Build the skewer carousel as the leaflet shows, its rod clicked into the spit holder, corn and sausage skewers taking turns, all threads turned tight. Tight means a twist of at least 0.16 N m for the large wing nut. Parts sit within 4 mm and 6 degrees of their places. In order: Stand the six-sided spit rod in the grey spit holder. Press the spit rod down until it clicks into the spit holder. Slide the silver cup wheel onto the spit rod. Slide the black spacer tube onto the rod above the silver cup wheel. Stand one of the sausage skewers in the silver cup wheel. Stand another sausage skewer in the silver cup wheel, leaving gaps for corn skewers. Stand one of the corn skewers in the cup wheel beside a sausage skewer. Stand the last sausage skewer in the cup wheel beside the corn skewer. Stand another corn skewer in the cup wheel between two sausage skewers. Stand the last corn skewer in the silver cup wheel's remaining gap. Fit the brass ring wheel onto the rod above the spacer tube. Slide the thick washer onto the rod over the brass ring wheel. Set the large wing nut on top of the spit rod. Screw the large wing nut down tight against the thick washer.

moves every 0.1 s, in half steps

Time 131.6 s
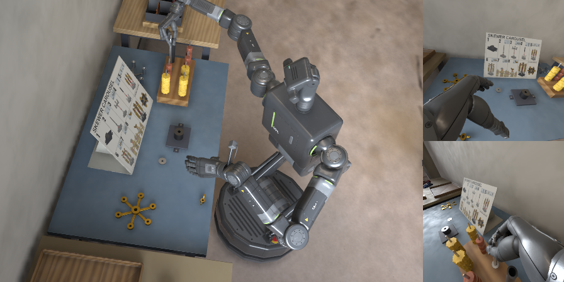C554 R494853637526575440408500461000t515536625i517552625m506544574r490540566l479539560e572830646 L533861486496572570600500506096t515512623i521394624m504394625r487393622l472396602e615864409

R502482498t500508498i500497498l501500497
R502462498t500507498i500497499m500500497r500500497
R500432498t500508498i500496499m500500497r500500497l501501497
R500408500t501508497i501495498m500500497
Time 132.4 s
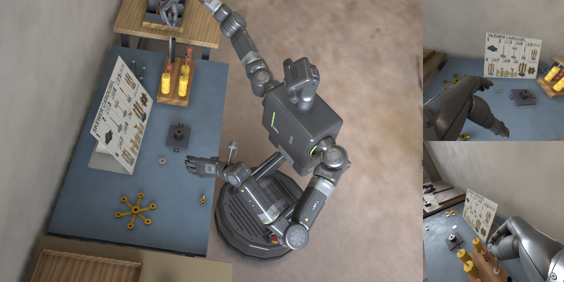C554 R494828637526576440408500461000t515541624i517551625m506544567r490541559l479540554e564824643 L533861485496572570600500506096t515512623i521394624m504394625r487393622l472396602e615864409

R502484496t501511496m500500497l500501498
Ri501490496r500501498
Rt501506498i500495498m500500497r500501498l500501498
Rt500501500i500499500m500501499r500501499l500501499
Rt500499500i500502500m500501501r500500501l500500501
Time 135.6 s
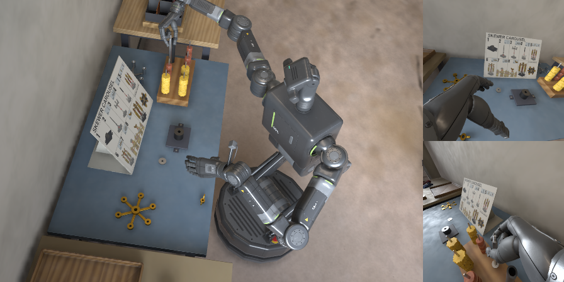C554 R495852638526575440408500461006t515532625i515562626m506543574r490540566l479539560e572831646 L533861486496572570600500506096t515512623i521394624m504394625r487393622l472396602e615864409

Rt500505500i501493500
Rt500506500i501493500
Rt500506499i501493499
R502498498t500506499i501494499
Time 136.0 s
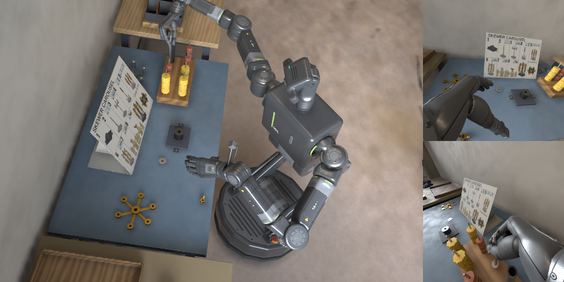C554 R495852638526575440408500461000t515538625i516554626m506543574r490540566l479539560e572831646 L533861486496572570600500506096t515512623i521394624m504394625r487393622l472396602e615864409

Rt500503499
R500498498t500507498i501493498m500500499r500500499l500500499
Rt501509497i502490496m500500497r500500497l501500497
R502496498t501510496
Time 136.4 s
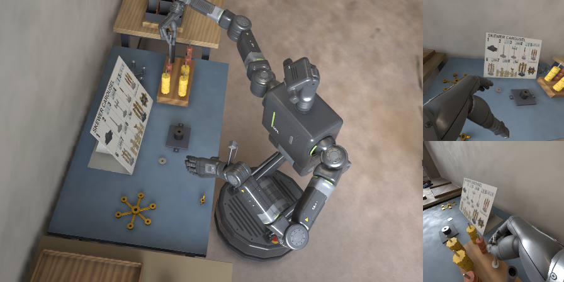C554 R495853638526575440408500461000t515538625i517552625m506543573r490540565l479539559e572831646 L533861486496572570600500506096t515512623i521394624m504394625r487393622l472396602e615864409

R502484498t501511496i501491497m500500497r500500497
R502464500m500500497r500500497l501500497
R500434498t501512496i501491497m500500497
R500410498i502489496m500500497r500500497
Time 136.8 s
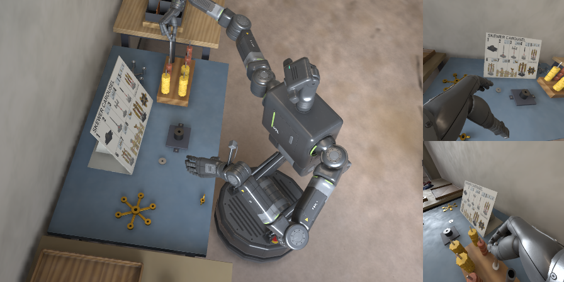C554 R495844638525575440408500461000t515540624i517550625m506543569r491540561l480539555e571830646 L533861486496572570600500506096t515512623i521394624m504394625r487393622l472396602e615864409

R502398492t501512496i502489495m500500497r500500497l500500498
R505396486m500500497l500500498
R507398476t501512496i502489495m500500497r499501497l500501498
R510402464500498500500m500500497
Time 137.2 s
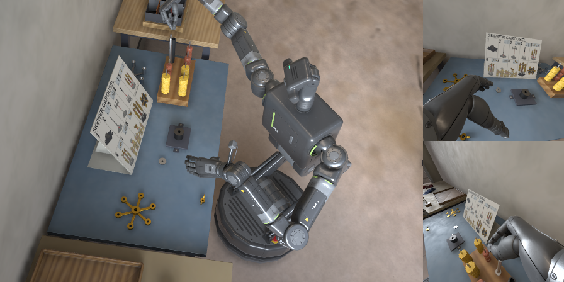C554 R495825635526576440408500461000t515540624i517550625m506544565r490541558l479540552e565825643 L533861486496572570600500506096t515512623i521394624m504394625r487393622l472396602e615864409

R512408452m500501498l500501499e484470491
R515412441t501509497i501492497m500501498r500501498l500501499
R519416429t501502499i501498499m500501499r500501499
R522422419m500500501r500501501l500501501
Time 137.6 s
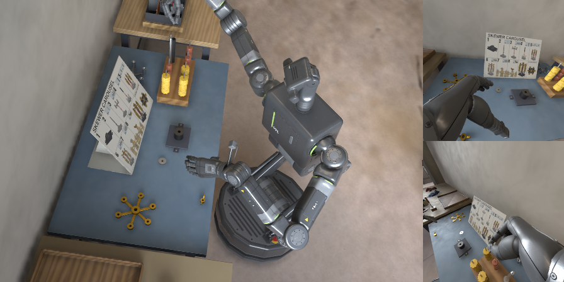C554 R498808623526576440408500460000t515540624i517551625m506545563r490542556l478541551e564820642 L533861486496572570600500506096t515512623i521394624m504394625r487393622l472396602e615864409

R522436411i501498499m500500503r500500502l500500502
R522448407m500499504r500500503l500500503
R522466407t500503499
R522482407m500500502r500500502l501499501
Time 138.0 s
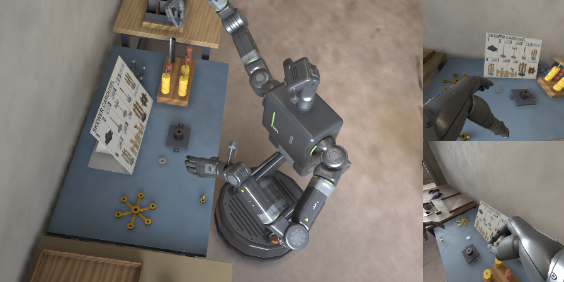C554 R502800605526576440408500460000t515540624i517552625m506544567r490542559l478541554e565818642 L533861485496572570600500506096t515512623i521394624m504394625r487393622l472396602e615864410

R522504411l501499501e518512509
R522520411m500500501e526512511
R522540413
R522556415
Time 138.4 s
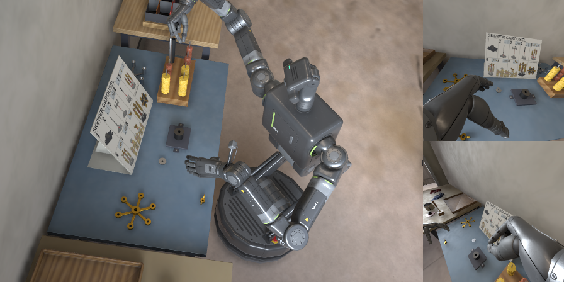C554 R506805588526576440408500460000t515540624i517552625m506544568r490541560l479540555e569821644 L533861485496572570600500506096t515512623i521394624m504394625r487393622l472396602e615864409

R520570419
R518578417
R518578417
R516574417
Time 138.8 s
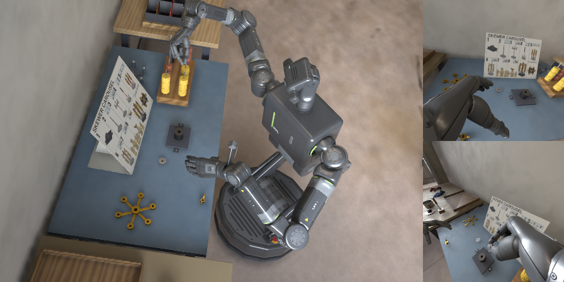C554 R509820572526576440408500460000t515540624i517552625m506544568r490541560l479540555e576823646 L533861486496572570600500506096t515512623i521394624m504394625r487393622l472396602e615864410

R512566418
R508560420
R505552422
R503544428
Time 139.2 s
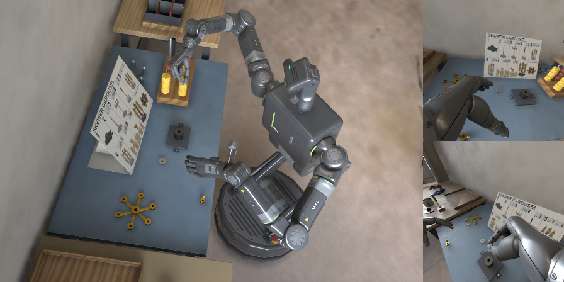C554 R510832556526576440408500460000t515540624i517552625m506544568r490541560l479540555e574823646 L533861485496572570600500506096t515512623i521394624m504394625r487393622l472396602e615864410

R499532438
R498524448
R498516458
R500510466
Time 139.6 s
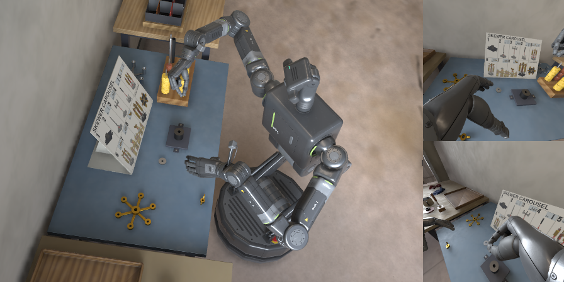C554 R509837546526576440408500460000t515540624i517552625m506544568r490541560l479540555e568823644 L533861485496572570600500506096t515512623i521394624m504394625r487393622l472396602e615864410

R499506476
R501502484
hold
R502498498
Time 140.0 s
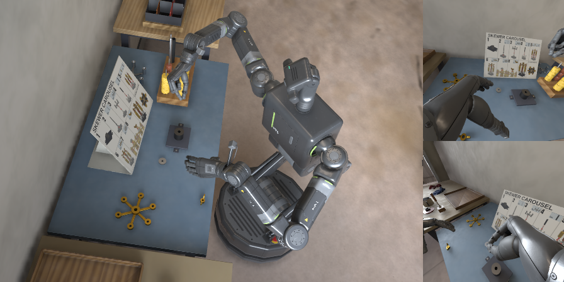C554 R509838544526576440408500460000t515540624i517552625m506544568r490541560l479540555e565823643 L533861485496572570600500506096t515512623i521394624m504394625r487393622l472396602e615864410

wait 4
R504496500
hold
hold
R502498500
hold
hold
R499492514t500501500i500499500m500500501r500500501
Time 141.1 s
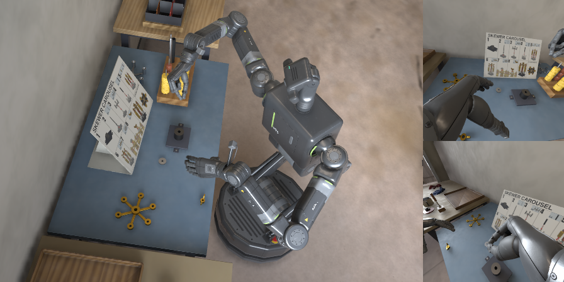C554 R509838544526576440408500460000t515540624i517552625m506544568r490541560l479540555e565823643 L533861485496572570600500506096t515512623i521394624m504394625r487393622l472396602e615864410

R496488536t500495500i499506501m500500503r500500502l500500502
R493478568t500488501i498514501m500500505l500500503
R490472594t500487500i498515500m500500505r500500502
R485466611r500500502
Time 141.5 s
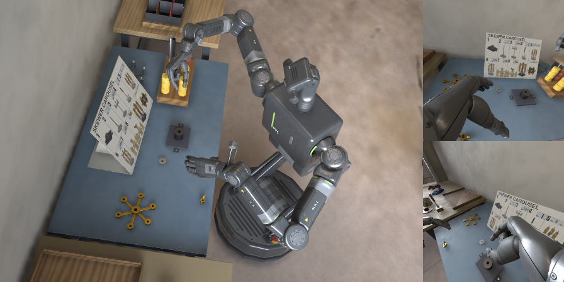C554 R507834559526575440408500460010t515529624i516565626m506544573r490541563l479540558e572823645 L533861485496572570600500506096t515512623i521394624m504394625r487393622l472396602e615864410

R485466615t500495500r500500502l500500502
R485468615r500500502
R483468617
R483476617r500499501l500499501
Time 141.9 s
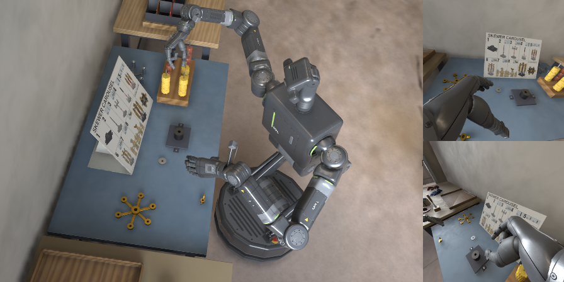C554 R504829579526575440408500460015t515525624i515567625m507544574r490541565l478540559e579823647 L533861486496572570600500506096t515512623i521394624m504394625r487393622l472396602e615864410

R483488615r500499501
R485502613t500501500
R485514613l501500500
R483526613
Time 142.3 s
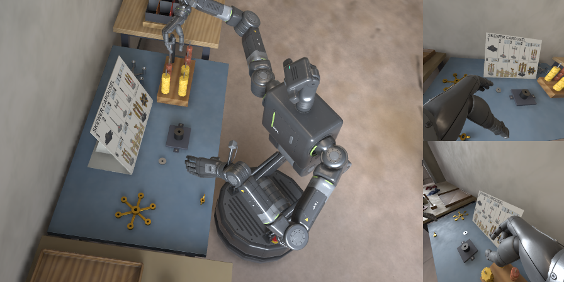C554 R500829605526575439408500460015t515526624i515567625m507544574r490540566l479539560e580825647 L533861486496572570600500506096t515512623i521394624m504394625r487393622l472396602e615864410

R483534613
R483538613
R483540611
R485542601502502500500
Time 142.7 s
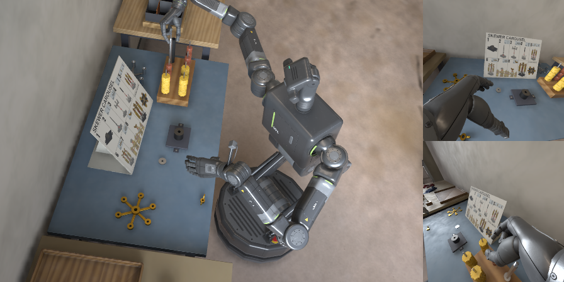C554 R496837627526575439408499460014t515526624i515567625m507544574r490540566l479539560e576826647 L533861486496572570600500506096t515512623i521394624m504394625r487393622l472396602e615864409

R488544588
R491548566
R494550546
R497548524
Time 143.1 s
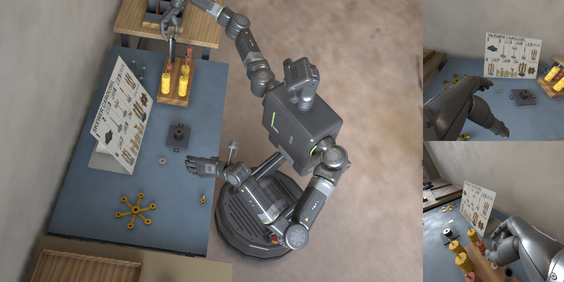C554 R494846639526575439408500461014t515526624i515567625m507544574r490540566l479539560e570828645 L533861486496572570600500506096t515512623i521394624m504394625r487393622l472396602e615864409

R500540510
R502528502
R502516500
R502506498
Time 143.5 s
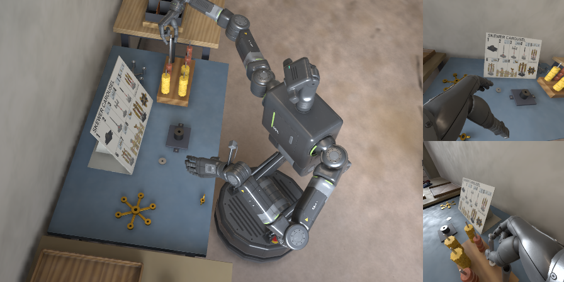C554 R494853641526576440408500461014t515526624i515567625m507544574r490540566l479539560e570830645 L533861486496572570600500506096t515512623i521394624m504394625r487393622l472396602e615864409

hold
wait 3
R500496498t500503500i500498500
R500494498500498500500t500505500i500496500
Ri500496500
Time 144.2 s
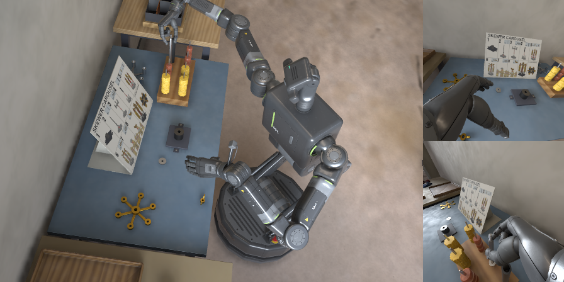C554 R494853641526576440408500461013t515528624i515567625m507544574r490540566l479539560e570830645 L533861486496572570600500506096t515512623i521394624m504394625r487393622l472396602e615864409

R502498498t500504500i500495500
Rt500504500i500495500
Rt500504500i500495500
Rt500504500i501495500
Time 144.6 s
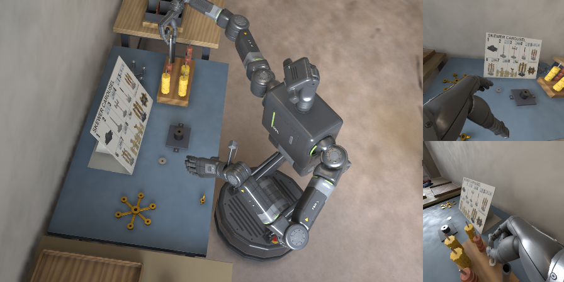C554 R494853641526576440408500460005t515533624i515561626m507544574r490540566l479539560e569830645 L533861486496572570600500506096t515512623i521394624m504394625r487393622l472396602e615864409

Rt500504500i501495500
Rt500502499i500498499
Rt501506498i501493498m500500499r500500499l500500499
Rt501511496i502489496m500500497r500500497l500500497
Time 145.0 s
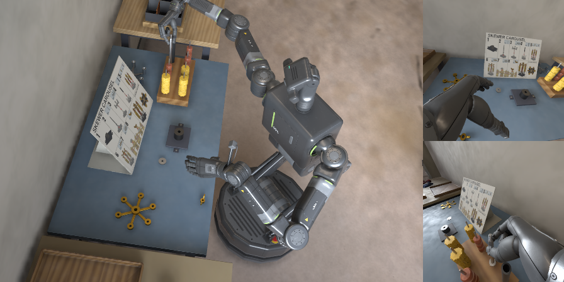C554 R494853641526576440408500460002t515534625i516559626m506544574r490540566l479539560e569830645 L533861486496572570600500506096t515512623i521394624m504394625r487393622l472396602e615864409

Rt501513496i502487496
R502496492t501513496i502487495m500500497r500500497l501500497
R505494486m500500497r500500497l501501497
R507492478m500500497
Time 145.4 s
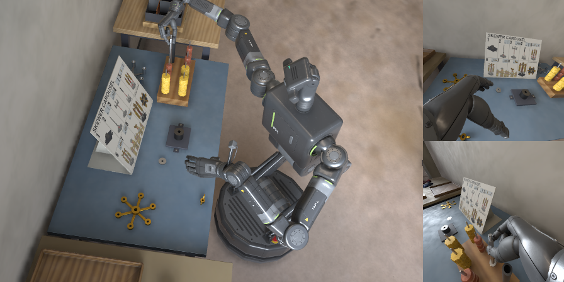C554 R494853640526576440408500460000t515535624i516557625m507544570r490540562l479539556e570830646 L533861486496572570600500506096t515512623i521394624m504394625r487393622l472396602e615864409

R507488476m500500497r500500497l500500498
R507488484t502513496m500500497r500500497l500500498
hold
R502496498m500500497r500501498l500501498
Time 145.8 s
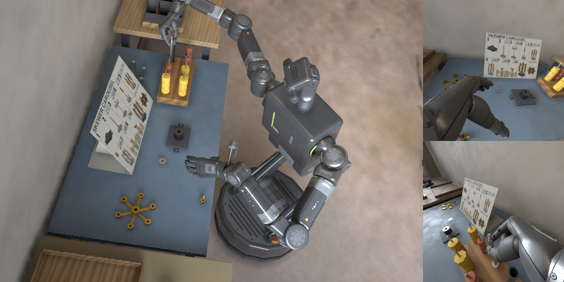C554 R495852637526576440408500460000t515535624i516557625m507544566r491540558l479540553e573829646 L533861486496572570600500506096t515512623i521394624m504394625r487393622l472396602e615864409

R500496498
hold
R502486498m500501498r499501499l500501499
R502472498
